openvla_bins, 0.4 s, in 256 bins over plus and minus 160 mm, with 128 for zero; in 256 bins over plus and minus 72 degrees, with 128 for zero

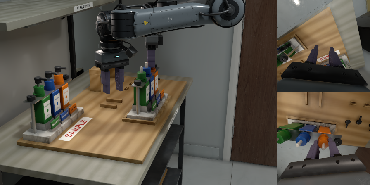R 51 -120 1482, 0 94 34, -2 -34 94, 32. L -82 -14 1154, 1 94 34, -82 20 -53, 37. Base. Camera 580, 0 -94 -34

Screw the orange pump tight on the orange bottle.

128 128 128 129 128 128 121 128 128 128 128 128 128 100 128 128 128
